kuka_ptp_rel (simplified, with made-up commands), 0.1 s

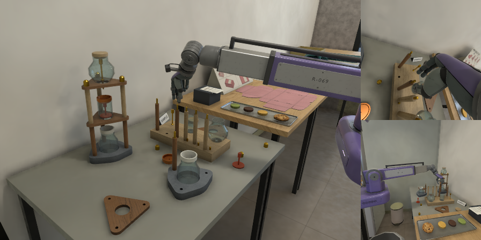R joints -2 96 135 -29 -73 55, 746 -56 222, 0 0 -100, 64 -77 0, 26, tips 15 27 122, 23 69 123, 6 68 123, -9 31 79, -18 32 71. Torso joints 602. Base. Camera 355 941 587, 32 -86 -40, -93 -36 2

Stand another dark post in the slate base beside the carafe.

PTP_REL {A1 0.08, A2 -0.55, A3 -1.0, A4 -0.06, A5 0.52, A6 0.22}
GRIP(26.8)
